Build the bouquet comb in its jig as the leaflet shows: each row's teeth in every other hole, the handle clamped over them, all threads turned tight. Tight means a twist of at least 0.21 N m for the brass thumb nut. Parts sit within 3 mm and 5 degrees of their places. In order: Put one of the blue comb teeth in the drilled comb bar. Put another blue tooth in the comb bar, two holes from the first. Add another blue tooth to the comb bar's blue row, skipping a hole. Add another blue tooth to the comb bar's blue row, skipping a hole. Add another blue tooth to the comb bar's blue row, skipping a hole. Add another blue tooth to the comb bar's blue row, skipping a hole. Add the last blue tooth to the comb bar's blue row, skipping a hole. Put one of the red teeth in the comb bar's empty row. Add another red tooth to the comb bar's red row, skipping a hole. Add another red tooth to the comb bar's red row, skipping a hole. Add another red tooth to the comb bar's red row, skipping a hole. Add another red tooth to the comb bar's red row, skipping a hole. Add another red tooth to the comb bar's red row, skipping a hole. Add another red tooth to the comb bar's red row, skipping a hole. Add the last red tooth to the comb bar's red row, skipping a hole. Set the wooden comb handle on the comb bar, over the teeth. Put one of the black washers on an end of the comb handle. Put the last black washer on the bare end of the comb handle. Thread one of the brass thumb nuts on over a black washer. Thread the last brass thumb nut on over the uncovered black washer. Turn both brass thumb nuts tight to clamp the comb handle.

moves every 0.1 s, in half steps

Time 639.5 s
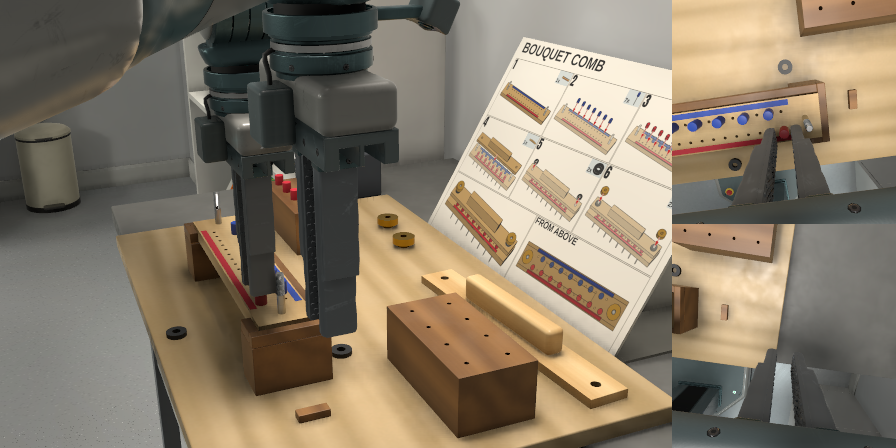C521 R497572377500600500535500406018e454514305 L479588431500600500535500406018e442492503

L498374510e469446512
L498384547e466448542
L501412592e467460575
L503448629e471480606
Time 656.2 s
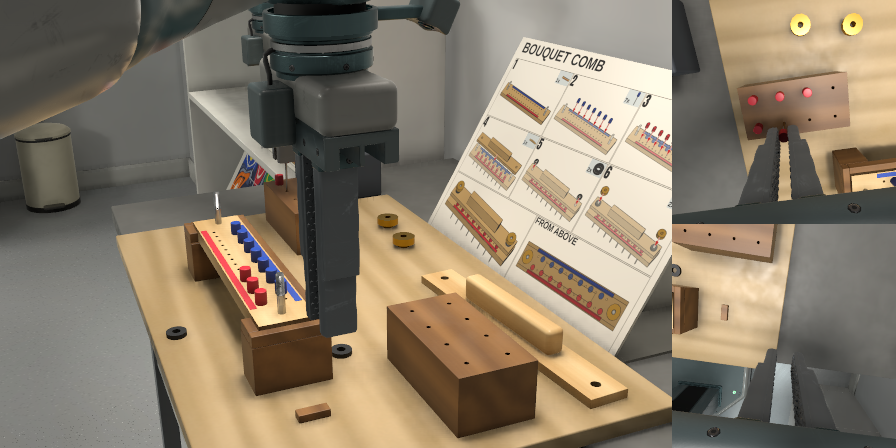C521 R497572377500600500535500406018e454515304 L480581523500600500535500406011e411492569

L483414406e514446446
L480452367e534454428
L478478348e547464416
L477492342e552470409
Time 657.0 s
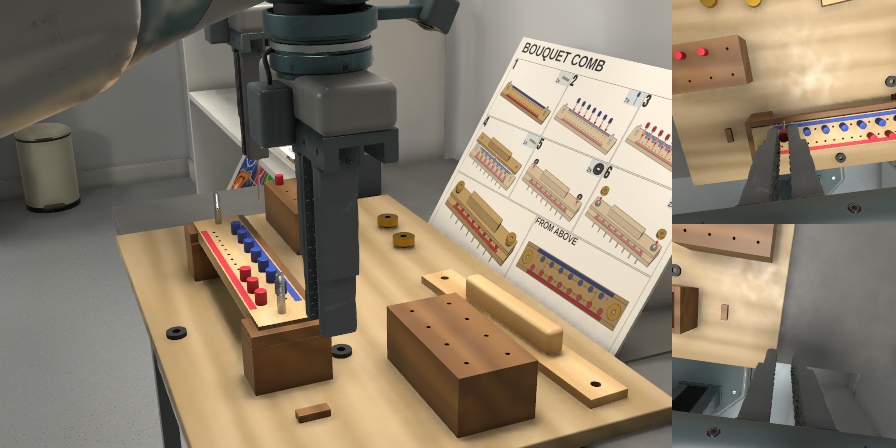C521 R497572377500600500535500406018e454515304 L474571479500600501535501406011e423479542

L476510345e547492385
L480510367e538498398
L484508394e530500418
L487506436
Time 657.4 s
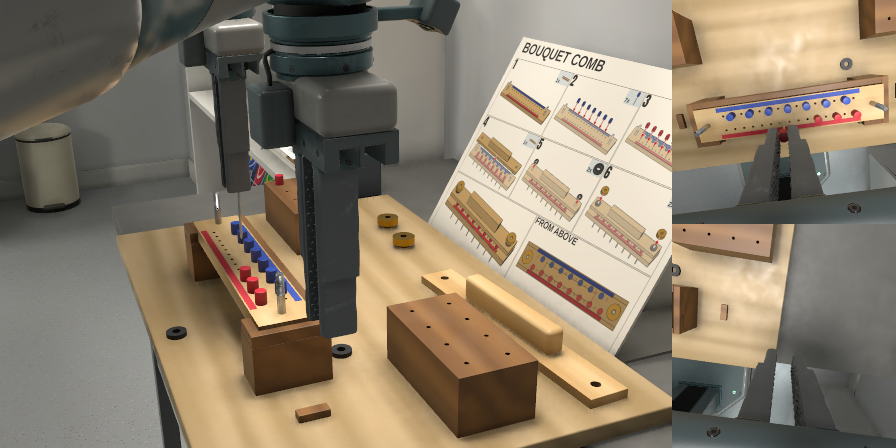C521 R497572377500600500535500406018e454515304 L472573457500600501535501406011e429477525

hold
hold
hold
L498498500
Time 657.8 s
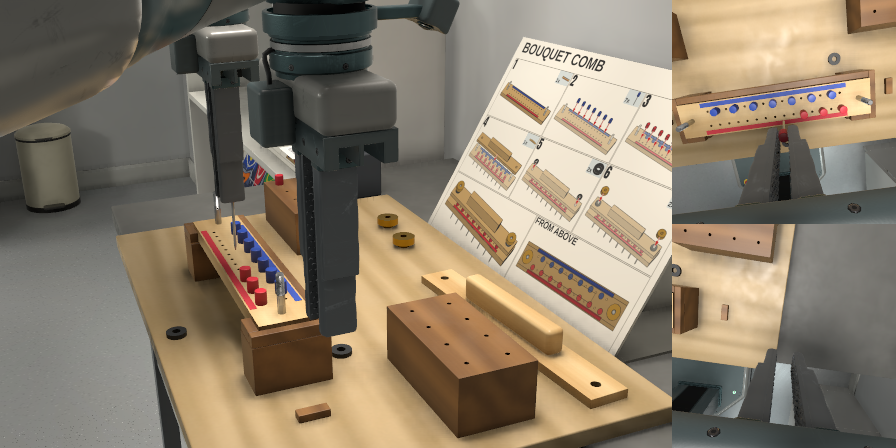C521 R497572377500600500535500406018e454514305 L471574453500600500535500406011e430477522

L498498500
L498508500
L500524500
L500542502
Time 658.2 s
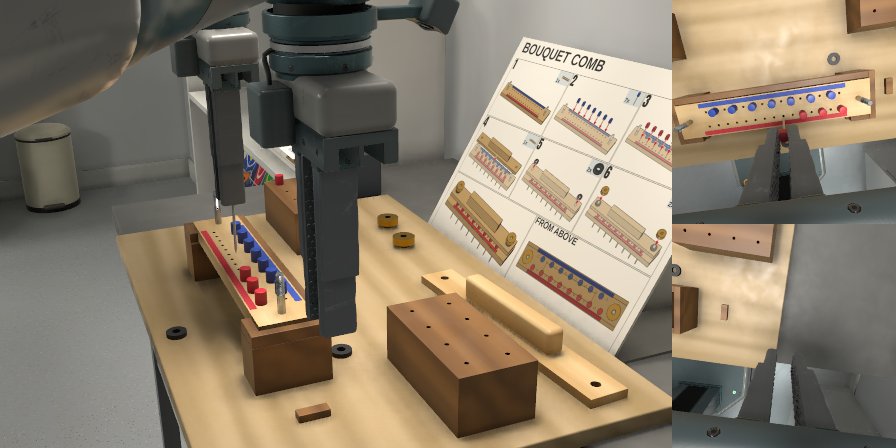C521 R497572377500600500535500406018e454514304 L471575452500600500535500406011e431478522

L500556502
L498570502e524532491
L496588499e529538488
L496580499e525536487
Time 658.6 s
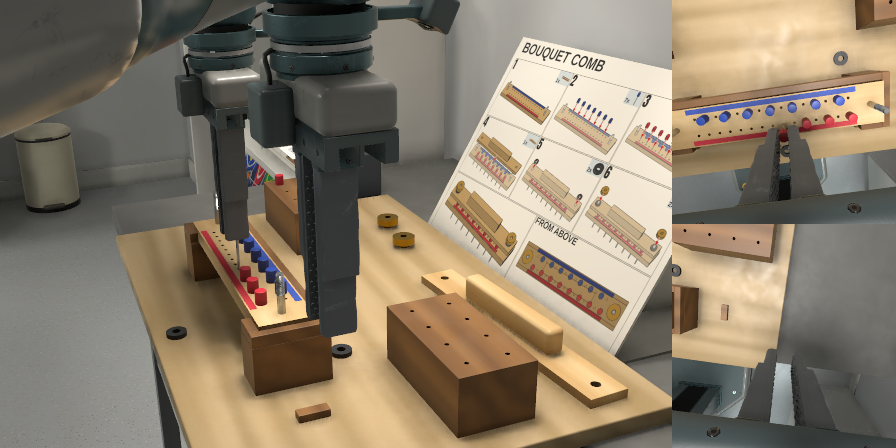C521 R497572377500600500535500406018e454514304 L471586452500600500535500406011e435483521

L494554501e518526492
L496524501
hold
hold
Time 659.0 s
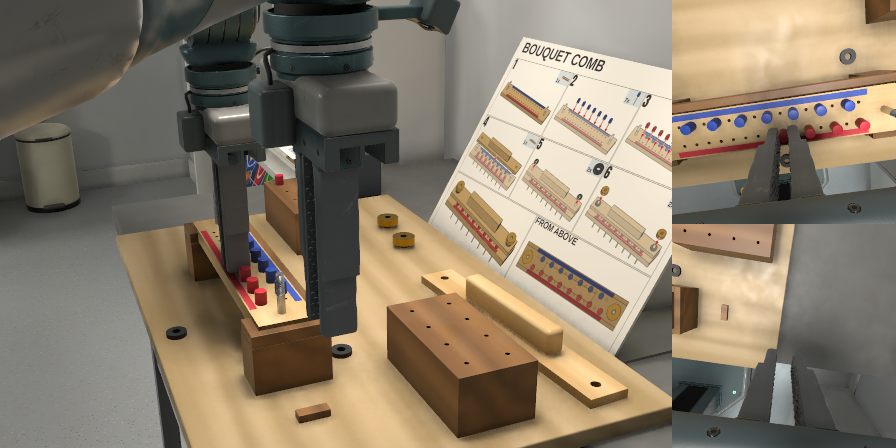C521 R497572377500600500535500406018e454515304 L471593452500600500535500406011e437485520

hold
L498498502500500500510
L498498502500500500507
hold
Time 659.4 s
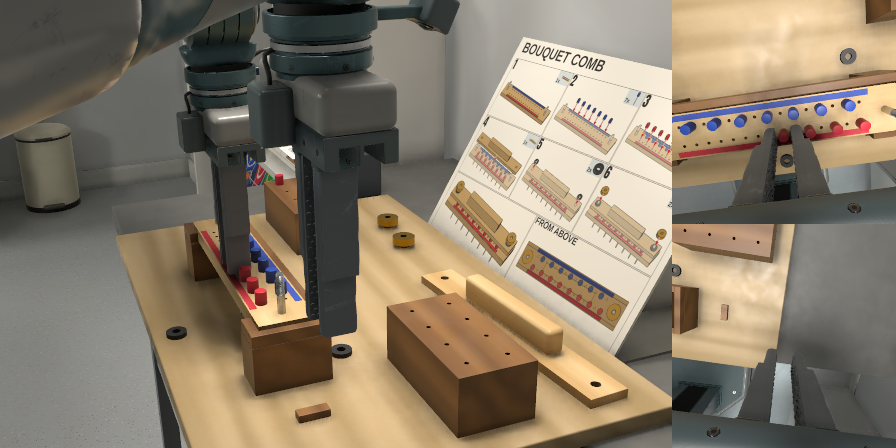C521 R497572377500600500535500406018e454515304 L471593452500600500535500406018e437485520

hold
L498494502
L498466502
L502438511
L515426552
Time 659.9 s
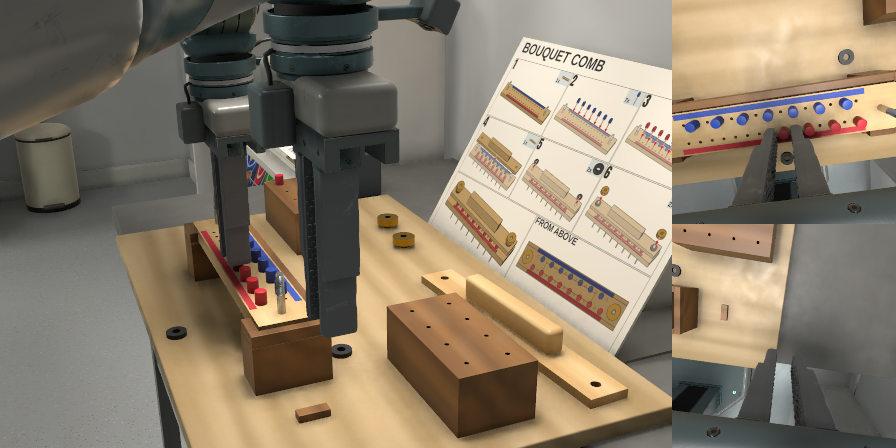C521 R497572377500600500535500406018e454514304 L471589453500600500535500406018e436484520

L529436600e466488583
L541458640e465504605
L547478660e466518611
L550492664e468528608
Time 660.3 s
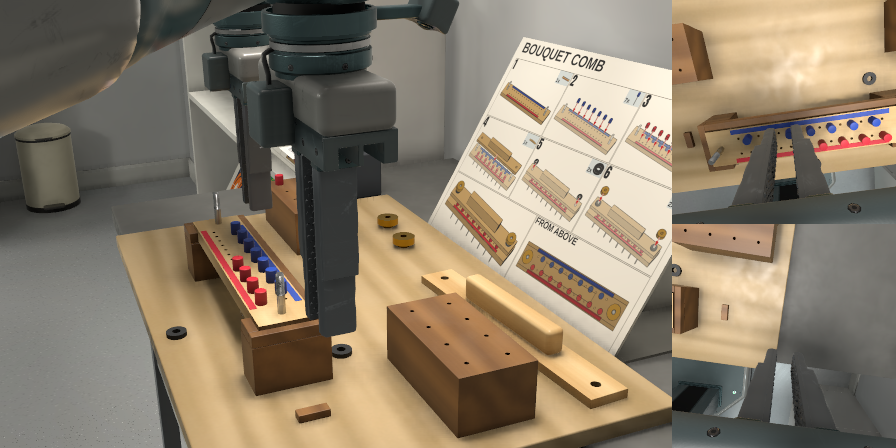C521 R497572377500600500535500406018e454514305 L477581471500600500535500406018e430483536

L550502666500500500500e470536600
L550508666e472540592
L550516666e476546585
L548530664e482552576
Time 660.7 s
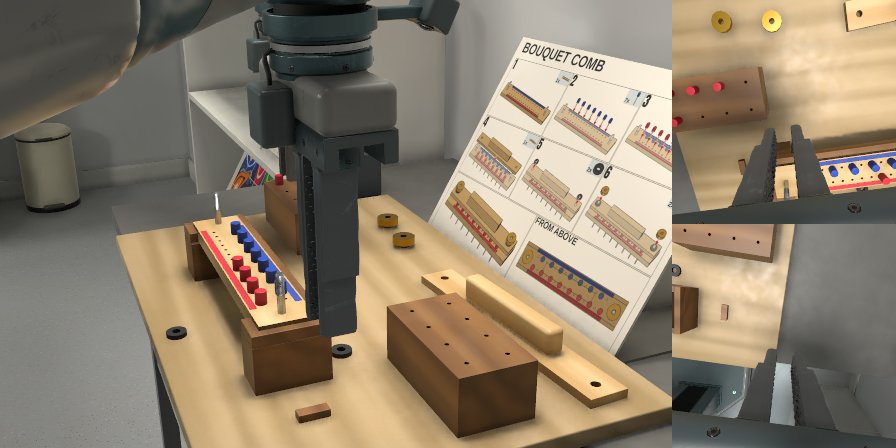C521 R497572377500600500535500406018e454515304 L486582498500600499535499406018e424489552

L547544653e488558565
L531564611e499558545
L517572563e509550524
L505556526
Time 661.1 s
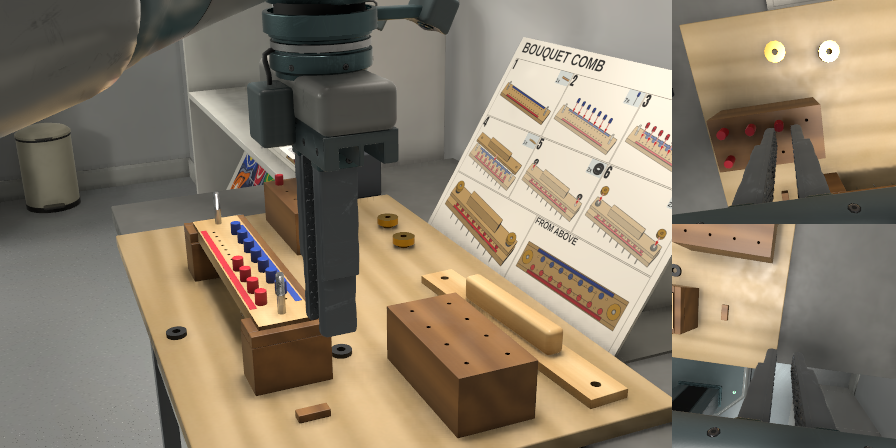C521 R497572377500600500535500406018e454515304 L492591518500600499535499406018e423498561

hold
hold
L498502502
hold
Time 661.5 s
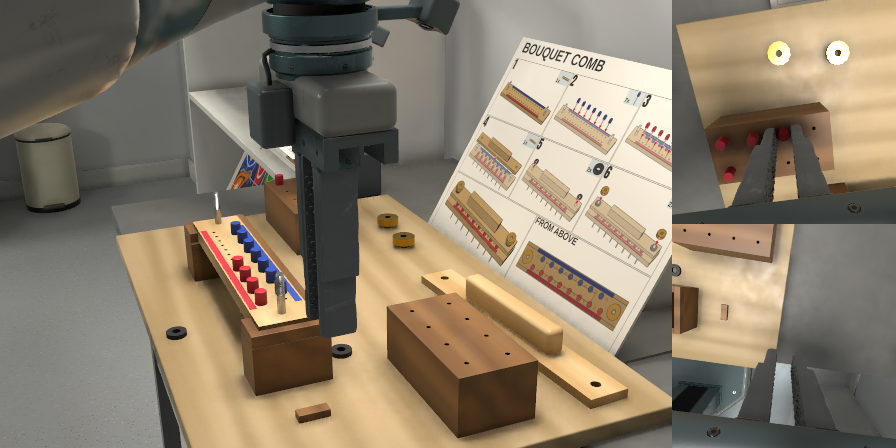C521 R497572377500600500535500406018e454515304 L492595518500600500535500406018e424499562

hold
hold
L498498500500500500482
hold
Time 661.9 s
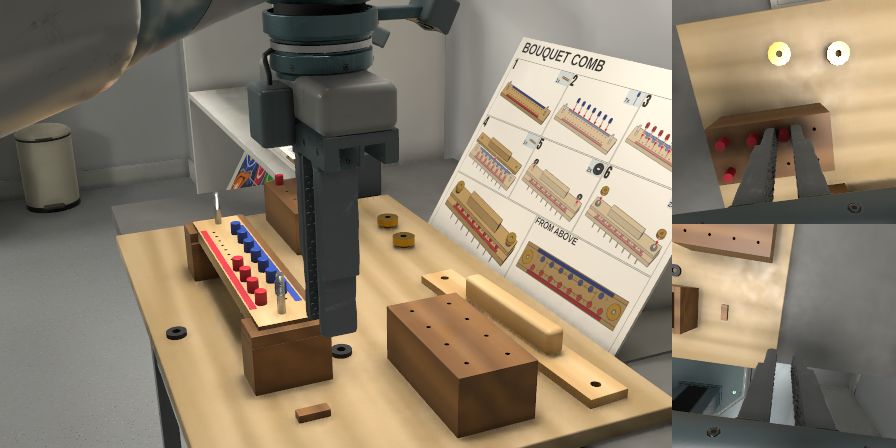C521 R497572377500600500535500406018e454515304 L493595518500600500535500406010e424500561

hold
hold
L496492501
L496466501
L498430502
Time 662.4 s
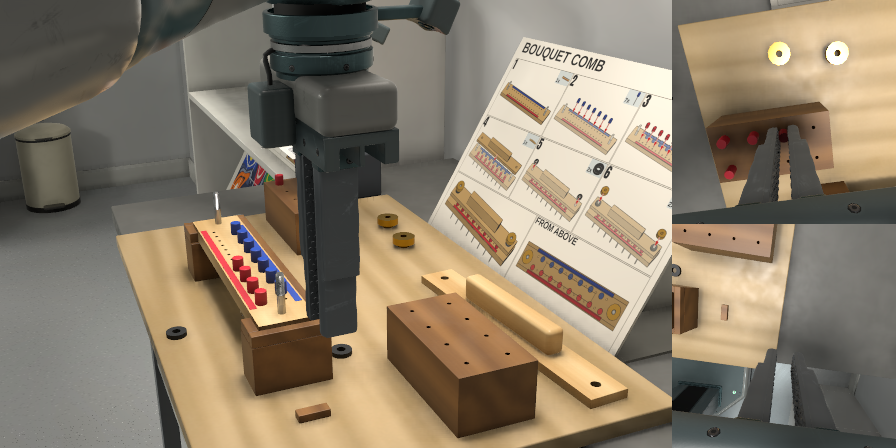C521 R497572377500600500535500406018e454515304 L492593518500600500535500406011e423499561

L498384502
L493360492e475438482
L476380452e482434468
L456420402e496440452
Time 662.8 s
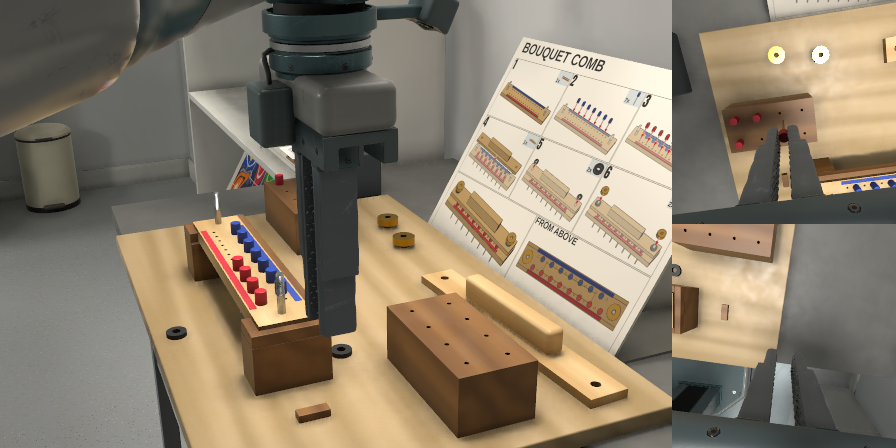C521 R497572377500600500535500406018e454515304 L491573515501600500535499406011e419490560

L441464365e511450439
L433488346
L430502340
L428508339e530470417
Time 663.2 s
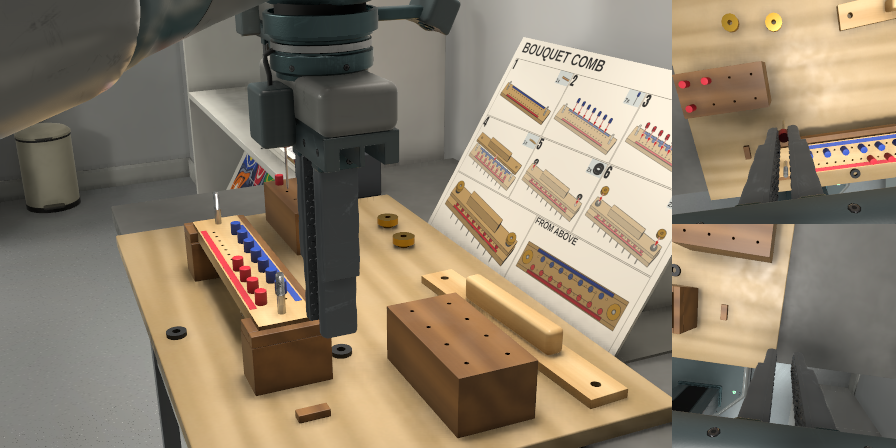C521 R497572377500600500535500406018e454515304 L481571490500600501535501406011e421482549

L428512339e530470408
L429512344e531474402
L437512364e528480410
L450510391e522488425
